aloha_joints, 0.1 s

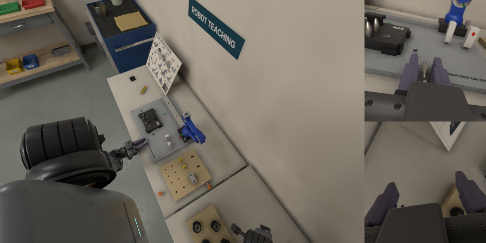R joints 13 40 -56 120 17 -103 90, 395 -228 974, 33 -38 -86, -77 -64 0, 94. L joints -20 14 3 20 48 83 62, 139 483 778, 100 6 -5, 6 -100 0, 24. Torso joints 577. Base. Head 61 61. Camera 191 57 1692, 23 42 -88, 88 -48 0
[-0.351, 0.250, 0.045, 0.353, 0.830, 1.456, 1.080, 0.26, 0.232, 0.693, -0.976, 2.095, 0.298, -1.792, 1.566, 1.00, 0.577, 0.000, 0.000, 0.000, 1.069, 1.070]

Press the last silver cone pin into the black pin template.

[-0.353, 0.249, 0.048, 0.353, 0.829, 1.458, 1.079, 0.26, 0.231, 0.693, -0.976, 2.095, 0.298, -1.792, 1.566, 1.00, 0.577, 0.000, 0.000, 0.000, 1.067, 1.070]
